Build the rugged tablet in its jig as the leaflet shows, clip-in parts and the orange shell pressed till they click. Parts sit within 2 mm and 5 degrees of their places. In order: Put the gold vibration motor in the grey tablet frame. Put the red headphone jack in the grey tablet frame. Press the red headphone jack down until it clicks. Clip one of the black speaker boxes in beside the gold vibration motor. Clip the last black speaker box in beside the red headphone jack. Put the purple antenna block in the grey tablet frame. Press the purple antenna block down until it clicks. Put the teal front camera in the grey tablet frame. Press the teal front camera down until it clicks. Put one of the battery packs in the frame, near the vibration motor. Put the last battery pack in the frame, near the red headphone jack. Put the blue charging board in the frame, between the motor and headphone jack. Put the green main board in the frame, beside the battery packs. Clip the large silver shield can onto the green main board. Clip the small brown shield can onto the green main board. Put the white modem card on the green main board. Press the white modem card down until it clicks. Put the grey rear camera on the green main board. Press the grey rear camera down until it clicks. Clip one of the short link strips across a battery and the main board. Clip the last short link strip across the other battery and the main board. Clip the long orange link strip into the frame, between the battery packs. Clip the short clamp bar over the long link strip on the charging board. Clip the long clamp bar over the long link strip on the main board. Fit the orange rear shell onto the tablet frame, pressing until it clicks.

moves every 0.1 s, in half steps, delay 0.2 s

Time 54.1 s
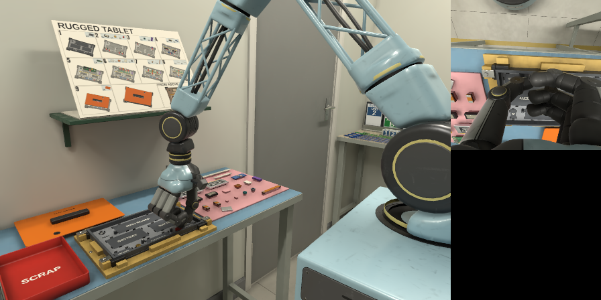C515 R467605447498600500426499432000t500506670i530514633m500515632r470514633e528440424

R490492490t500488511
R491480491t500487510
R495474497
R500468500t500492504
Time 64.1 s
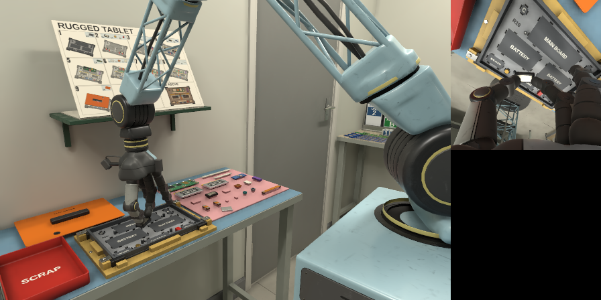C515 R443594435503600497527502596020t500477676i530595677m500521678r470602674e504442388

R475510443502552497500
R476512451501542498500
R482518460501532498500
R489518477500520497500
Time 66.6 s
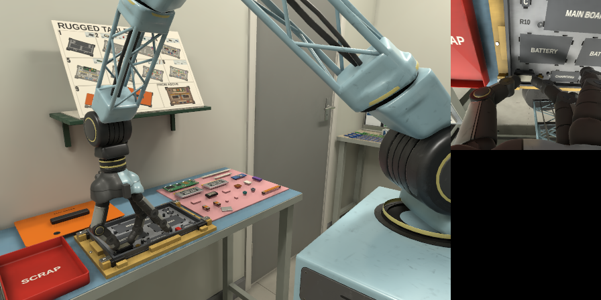C515 R435602419505600496573499568020t500477676i530610669m500521678r470606672e494449372

R500516500
R500524500
R500530500i500505496r500502499
R502530501
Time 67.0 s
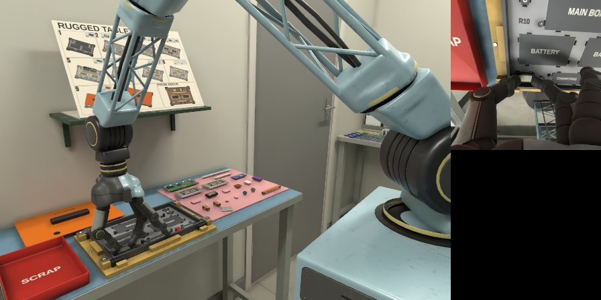C515 R435604419504600495574500568020t500477676i530610669m500521678r470606672e493450373

R502528501i500505496r500502499
R502518501i500505496r500502499
R502508501t500505499i500505496
R500500500i500505496m500492498r500502499
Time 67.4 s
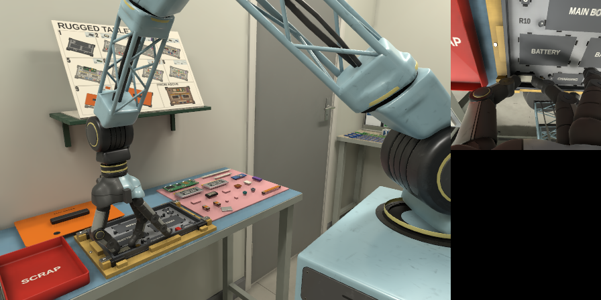C515 R435604418504600495574501568020t500478675i530615665m500521677r470607671e493450373

R500492500
R500482500i500504497
R500474500i500503497r500502499
R502480501i500503497r500502499
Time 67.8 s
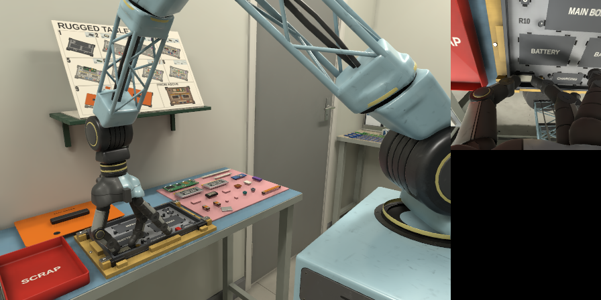C515 R435603419505600495574500568019t500477676i530620661m500520678r470609670e494449372

Ri500503498r500502499
Ri500501500r500502499
Ri500501500
R502498501500498500500t500495501m500507502r500511491
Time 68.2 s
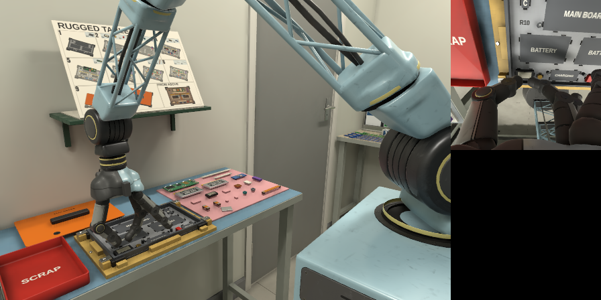C515 R435600419505600496574500568008t500482675i530624657m500514675r470611668e495448372

R503486507500492500500t500492501m500511502r500511491
R508474516500484500500t500491501i500501499m500511502r500511490
R521470537499470502500
R531474556498458503500
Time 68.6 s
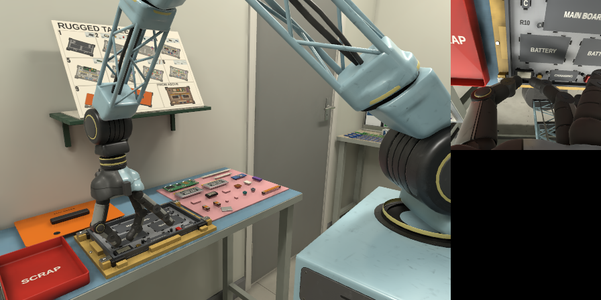C515 R435599419505600496572500569016t500479675i530623658m500519677r470619662e495447372

R538482571498446503500r500502499
R541490573499440504500
R541496571499436504500
R540498568500436503500
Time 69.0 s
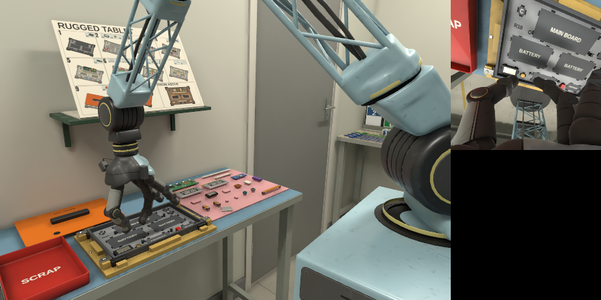C515 R441594430504600496549501587029t500473676i530623658m500525678r470625656e501443380

R537498565500434503500
R535498562500434503500
R533500560500434503500
R533500558500436503500
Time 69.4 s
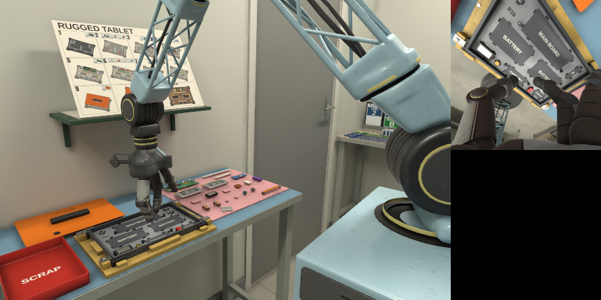C515 R449593444503600498503502600029t500473676i530623658m500525678r470625657e507441393

R531500556500436503500
R533500558500434503500
R531500556502434501500
R532500555502436501500
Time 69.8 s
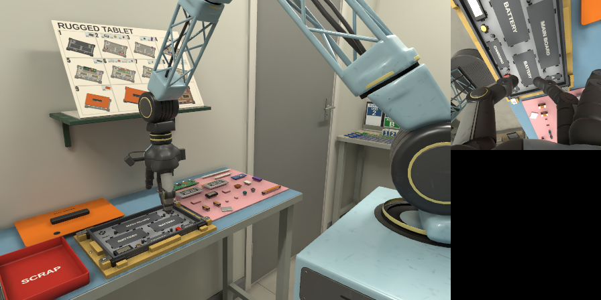C515 R456593456501600500457501590029t500473676i530623658m500525678r470625657e514440405

R531500554502436501500
R531500556502434501500
R533500558502434501500
R533500558502436501500
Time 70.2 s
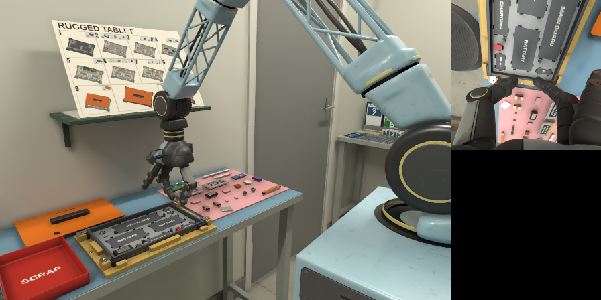C515 R463593470500600501416499554029t500473676i530623658m500525678r470625657e523440418

R534500559502436501500
R533500560503434502500
R535500562504434501500
R537500565503436500500
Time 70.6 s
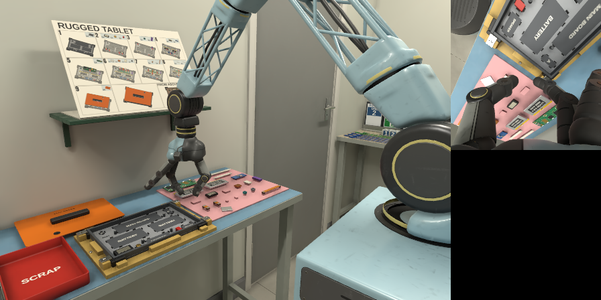C515 R469593480499600502401499515029t500473676i530623658m500525678r470625657e529441426

R538502571503436500500
R542504576504436501500
R542508572504442501500
R537512565503452500500
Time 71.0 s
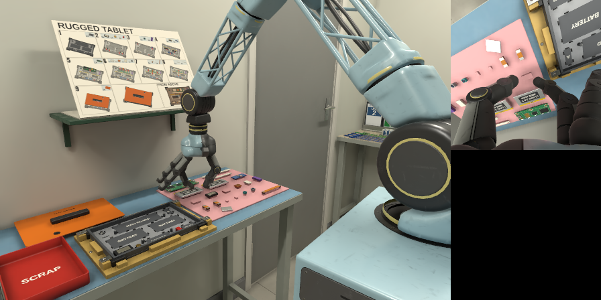C515 R476593494497600504405499467029t500473676i530623658m500525678r470625657e539443436

R528518550503466500500
R517522534503478500500
R508514516503488500500
hold
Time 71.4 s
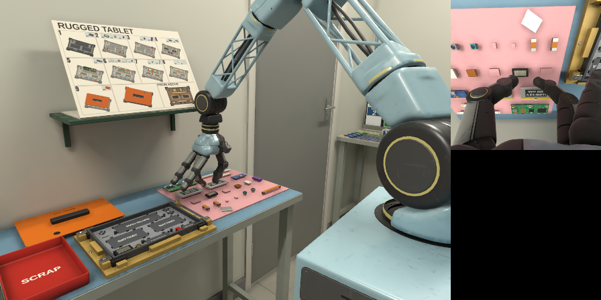C515 R484596508496600504423500436029t500473676i530623658m500525678r470625657e547448446

hold
hold
R500510500500502500500
R500520500
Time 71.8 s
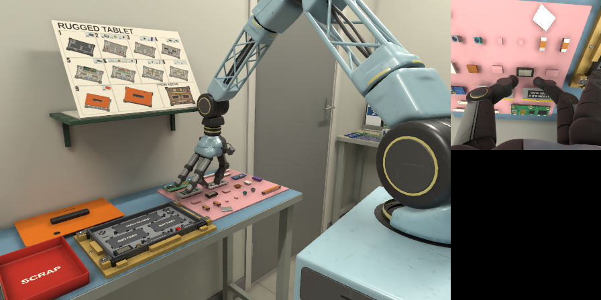C515 R485598510496600505427501432029t500473676i530623658m500525678r470625657e548449448

R499528502500502500500
R497530500
R497526500
R499520502
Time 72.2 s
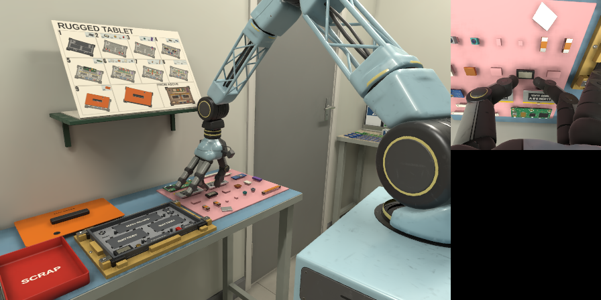C515 R485601510496600505426501433029t500473676i530623658m500525678r470625657e547451450

R500508500
hold
hold
R500502500
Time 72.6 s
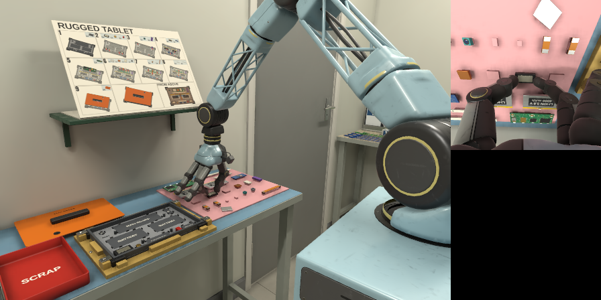C515 R485605511496600505426501433029t500473676i530623658m500525678r470625657e545453451

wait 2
Rt500503500m500497500
Rt500507500m500494500
Rt500510500m500491500
Rt500501500m500498500
Rt500504499i500499500m500492498r500498502
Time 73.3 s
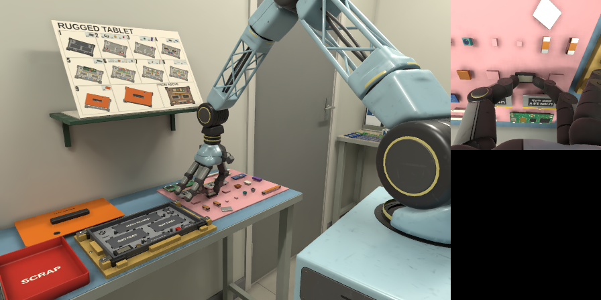C515 R485605510496600506426501433023t500477676i530623658m500523678r470625657e545453451

Rt500507497i500495504m500488496r500494505
Rt500508497i500492506m500487496r500491508
Ri500493505r500492507
Ri500495503r500492506
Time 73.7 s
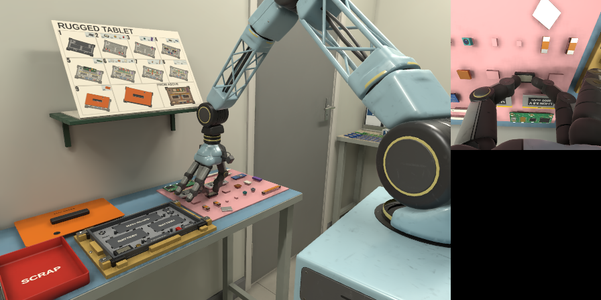C515 R485605510496600505426501433020t500478676i530617664m500521678r470621660e546453451

R500502500i500499501r500492506
R500500500
Ri500502498r500498501
R500490500
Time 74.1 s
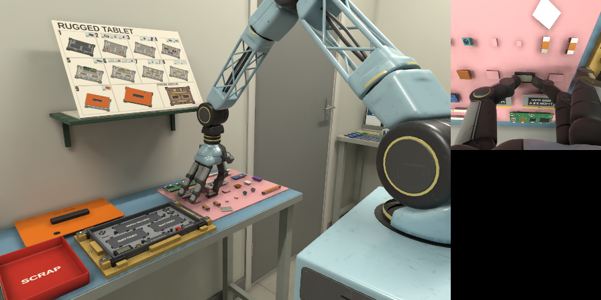C515 R485605510496600505426501433020t500478676i530606671m500521678r470609669e546453451

R501476498
R498460486
R493454465
R484460440499500502500
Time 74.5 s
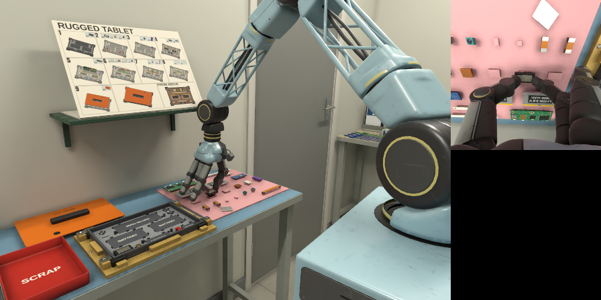C515 R485602510496600505426501433020t500478676i530602674m500521678r470604673e546452450

R479470419
R478482406
R477490398
R475496397
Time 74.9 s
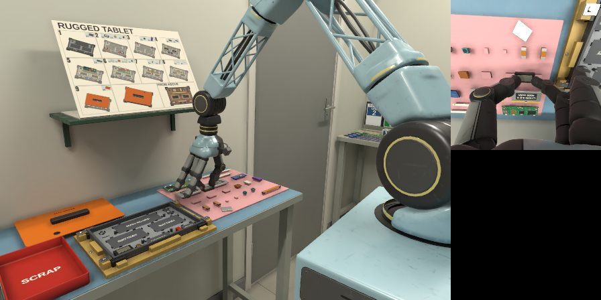C515 R481594494495600505426500433020t500478676i530602674m500521678r470603673e546442439

R475500397499498502500
R475502397
R477504398
R478506406498498499500
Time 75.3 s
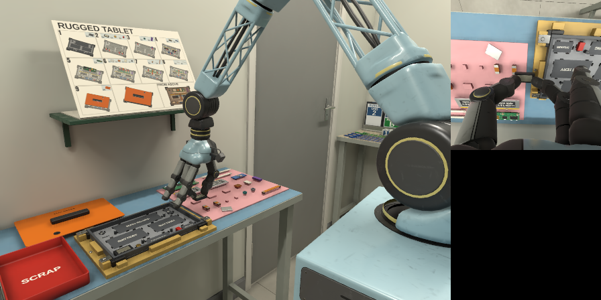C515 R476594475494600505426499433020t500478676i530602674m500521678r470603673e543437431

R480510417
R484514437
R490518456
R496516475
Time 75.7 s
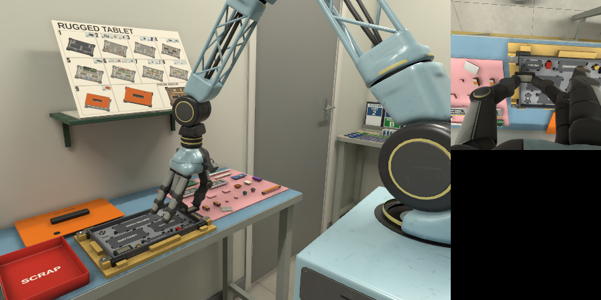C515 R472596455495600505427500432020t500478676i530602674m500521678r470603673e537434421

R500510490
R498502499499500502500
hold
hold
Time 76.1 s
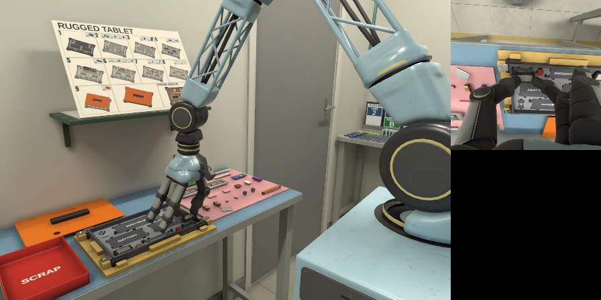C515 R471598451495600505427499432020t500478676i530602674m500521678r470603673e535434420

Ri500502499r500502499
hold
hold
Ri500502499r500502499
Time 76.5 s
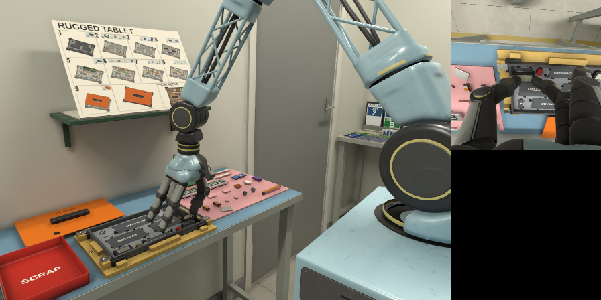C515 R471598451494600504427499432020t500478676i530602674m500521678r470603673e535434421

Ri500502499r500502499
hold
Ri500502499r500502499
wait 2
R502506501
R503514502
R503520500
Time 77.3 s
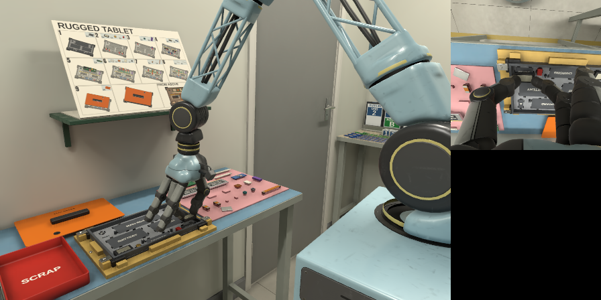C515 R471598451494600504427499432020t500478676i530605673m500521678r470606672e535435421

R503522500
R500518500
R500514500
R500514500
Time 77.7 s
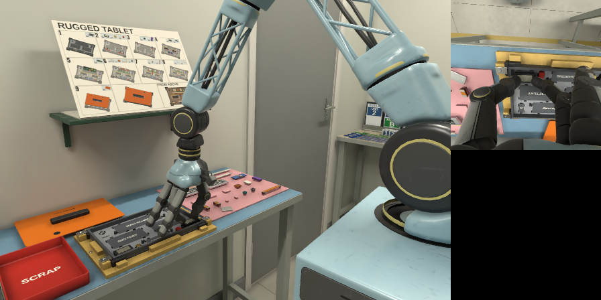C515 R471602452494600504427499432020t500478676i530604673m500521678r470605672e533436422

R500516500
R500524500t500506498i500502499m500491497r500502499
R500532500
hold
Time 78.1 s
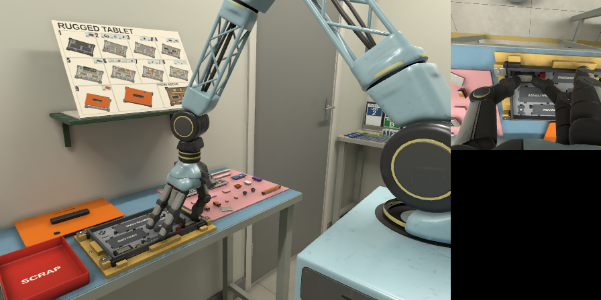C515 R471604452494600505427499432020t500478675i530604673m500521678r470605672e532437423

Ri500502499r500502499
R501518498498502499500i500502499
R503508500t500504499i500502499m500494499r500502499
R502500501
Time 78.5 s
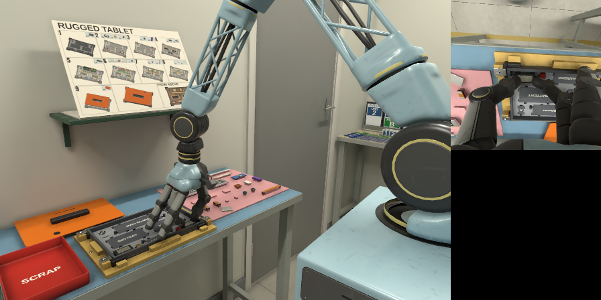C515 R471604452494600505426499432020t500478675i530607671m500522677r470608671e531438422

R502492501
R500482500i500502499r500502499
R501474498m500493498r500502499
R500480500m500497499r500502499
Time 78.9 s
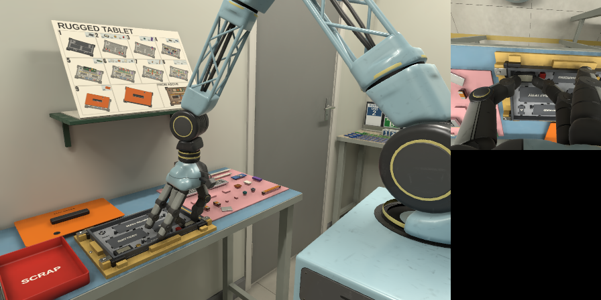C515 R471603452495600505426499433019t500479675i530607671m500521678r470609670e532437423

Ri500502499r500502499
Ri500502499
Ri500502499r500502499
R503498500t500494502i500511492m500506502r500512490
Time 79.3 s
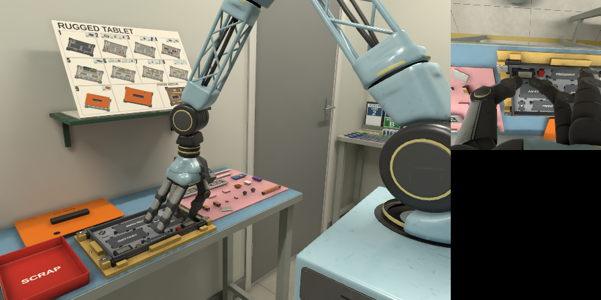C515 R471600452494600505426499433011t500482674i530610669m500516676r470611668e534435421

R504488505500502500500t500491502m500509502
R508476513500506500500r500510491
R518470533500512500500i500505496
R530472551497518500500i500505496r500507494
R541480571497524500500i500505496
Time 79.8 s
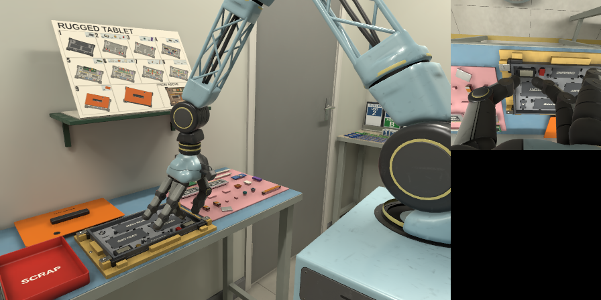C515 R472598453495600505425499434024t500475675i530618663m500523678r470618663e536434421

R550488582497530500500i500504496r500504497e525502520
R551496588497534500500i500503497r500503497
R552498589498538499500
R556500591498542499500
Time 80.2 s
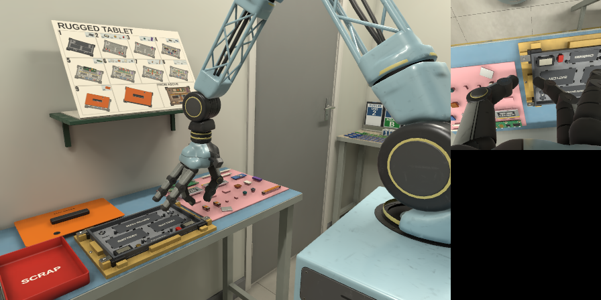C515 R481593469495600504413497450028t500473676i530623658m500525678r470623659e544433425

R554500590497544500500
R553500591497546500500
R554502590497546498500
R552500589498546499500
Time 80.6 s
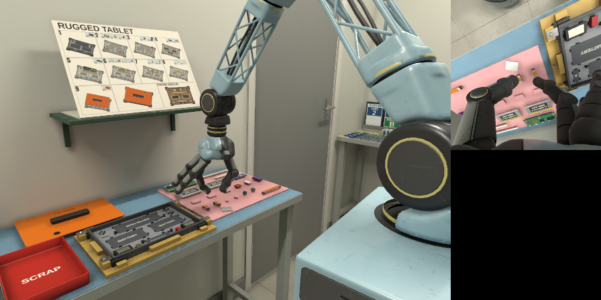C515 R491593485496600503403497475028t500473676i530624657m500525678r470625657e547435430

R552500589498548499500
R554500590498548499500
R554500590498546499500
R554500590498546499500
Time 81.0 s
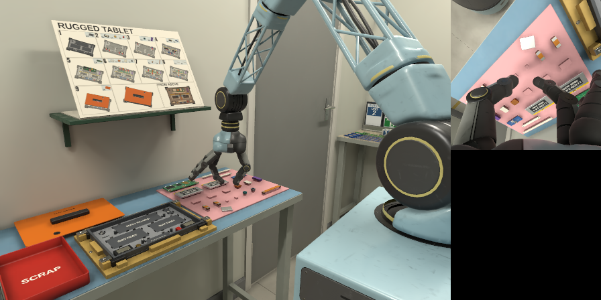C515 R502593504497600502401497510028t500473676i530625657m500525678r470625657e549440437

R553500591500544497500
R551502590500542497500
R552502589501540498500
R555502588500536500500
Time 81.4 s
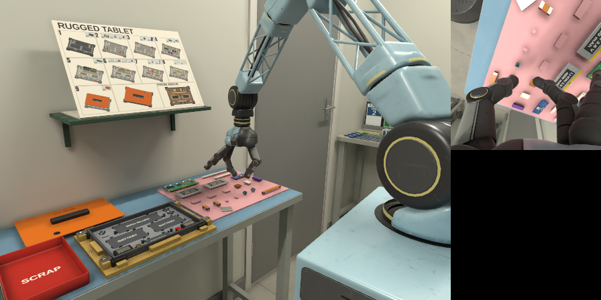C515 R515593526499600500411499546028t500473676i530625657m500525678r470625657e550448447

R552506586500532500500
R546510577501526498500
R538512564501520498500
R526516546501514498500
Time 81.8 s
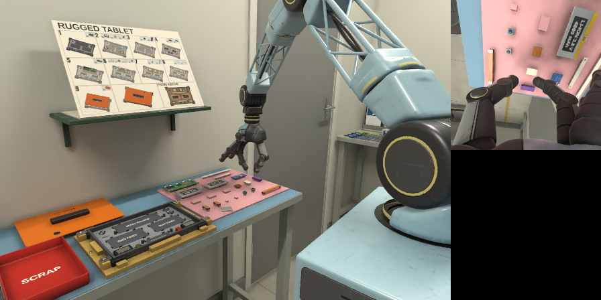C515 R525593542499600500424500565028t500473676i530625657m500525678r470625657e551454454

R518520530500510500500
R507514515
hold
R498498499503500500500
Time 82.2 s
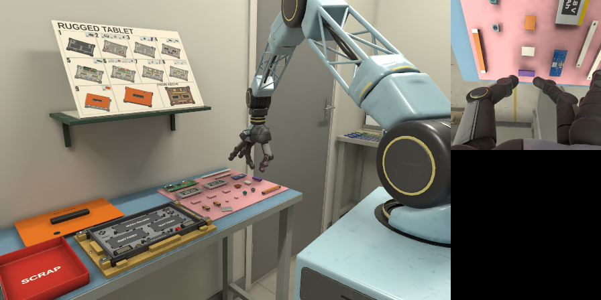C515 R531597552500600499432501574028t500473676i530625657m500525678r470625657e552461461

hold
hold
R500510500
R499522502
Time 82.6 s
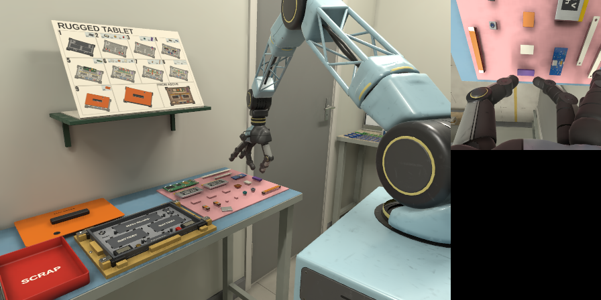C515 R531597553500600500433500574028t500473676i530625657m500525678r470625657e552461461

R499530502
R499530502499500502500
R500526500
R500520500
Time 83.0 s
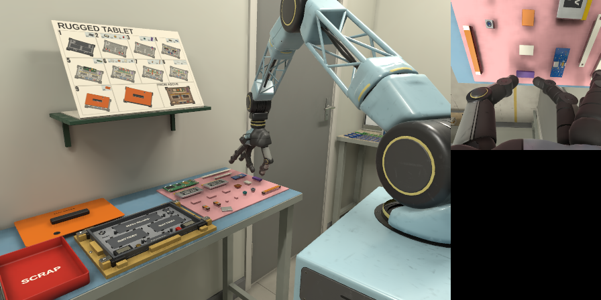C515 R531601553500600500433500574028t500473676i530625657m500525678r470625657e552463462

R499510502
hold
R500502500
hold
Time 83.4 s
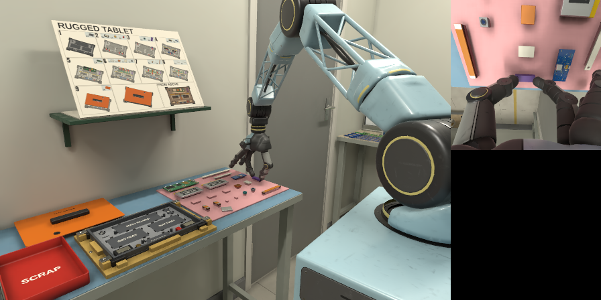C515 R531605553500600500433500574028t500473676i530625657m500525678r470625657e552466464

hold
Rm500501500
Rt500501500m500499500
Rt500505500m500495500
Rt500508500m500491500
Rt500504500m500496500
Rt500504499i500498502m500493498r500498502
